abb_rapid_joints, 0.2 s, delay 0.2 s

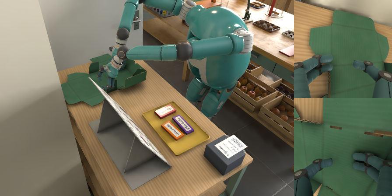R joints 111 63 -109 96 -90 45 38, 588 -204 13, 34 11 -94, -88 -31 -35, 44, tips 0 -31 130, 12 30 131, -12 30 130. L joints 107 15 -89 37 -94 49 -34, 726 -65 50, 53 -21 -82, 1 -97 25, 44, tips 0 31 130, 12 -30 131, -12 -31 131. Torso joints 455. Base. Camera 1040 992 888, -38 -66 -65, -87 48 2
T_ROB_R: MoveAbsJ [111.2,62.8,-109.2,95.6,-90.1,45.3,38.4], vmax, fine, tool0;
T_ROB_R: g_MoveTo 44.2;
T_ROB_R: Set_thumb [0.0,-31.2,129.5];
T_ROB_R: Set_index [11.5,29.9,130.5];
T_ROB_R: Set_middle [-11.5,30.2,130.4];
T_ROB_L: MoveAbsJ [106.9,14.6,-89.2,37.3,-93.7,49.4,-34.1], vmax, fine, tool0;
T_ROB_L: g_MoveTo 44.1;
T_ROB_L: Set_thumb [0.0,30.9,129.7];
T_ROB_L: Set_index [11.5,-30.1,130.8];
T_ROB_L: Set_middle [-11.5,-30.6,131.1];
Set_torso [454.9];
Set_base [0.0,0.0,0.0];

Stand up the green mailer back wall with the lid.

T_ROB_R: MoveAbsJ [110.6,62.5,-110.0,96.1,-92.7,43.8,40.6], vmax, fine, tool0;
T_ROB_R: g_MoveTo 52.4;
T_ROB_R: Set_thumb [0.0,-30.4,129.1];
T_ROB_R: Set_index [11.5,31.6,131.5];
T_ROB_R: Set_middle [-11.5,44.9,137.4];
T_ROB_L: MoveAbsJ [109.4,15.2,-87.4,38.7,-89.9,56.9,-36.7], vmax, fine, tool0;
T_ROB_L: g_MoveTo 43.5;
T_ROB_L: Set_thumb [0.0,30.7,129.9];
T_ROB_L: Set_index [11.5,-30.3,131.1];
T_ROB_L: Set_middle [-11.5,-30.1,130.7];
Set_torso [453.9];
